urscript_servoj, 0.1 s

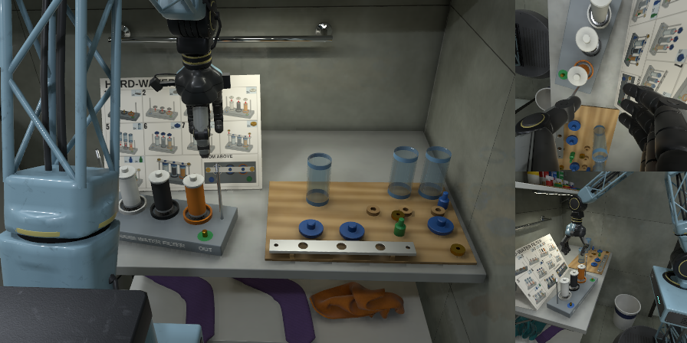R joints 8 20 3 109 0 48 -11, 663 -52 222, 4 1 -100, 99 11 4, 70, tips 0 -48 176, 30 45 178, 0 46 178, -30 45 178. Torso joints 466. Base. Camera -258 -245 780, 81 7 -58, 6 -100 -3
servoj([0.1314, 0.3538, 0.0459, 1.9092, -0.0022, 0.8441, -0.1964])
rq_move(138)
set_thumb([0.000, -0.048, 0.176])
set_index([0.030, 0.045, 0.178])
set_middle([0.000, 0.046, 0.178])
set_ring([-0.030, 0.045, 0.178])
set_torso([0.466])
set_base([0.000, 0.000, 0.0000])

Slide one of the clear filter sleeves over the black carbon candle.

servoj([0.2109, 0.3921, 0.0261, 1.8588, 0.0017, 0.8668, -0.2970])
rq_move(136)
set_thumb([0.000, -0.049, 0.176])
set_index([0.030, 0.046, 0.178])
set_base([0.000, 0.000, 0.0003])
